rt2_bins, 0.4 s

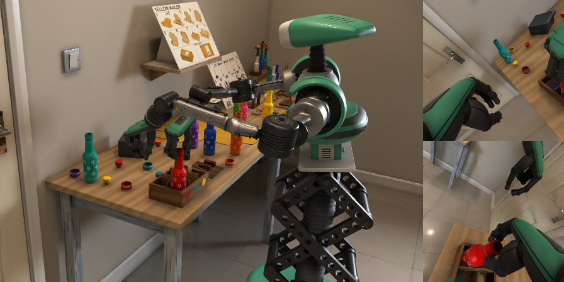R 480 208 182, 1 1 -100, 53 85 1, 29, tips 15 24 124, 24 68 125, 6 68 125, -10 42 56, -22 42 51. L 552 379 242, 1 0 -100, -93 36 -1, 13, tips 15 -33 124, 24 -61 125, 6 -61 125, -10 -40 66, -21 -40 59. Base. Camera 98 1654 822, 17 -92 -36, -98 -20 5

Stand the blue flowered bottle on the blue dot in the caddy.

0 128 116 162 128 128 128 121 128 120 128 128 135 128 128 137 128 128 126 132 128 127 132 128 128 128 128 128 128 221 128 128 128 128 128 128 128 128 128 128 128 128 128 128 128 128 128 128
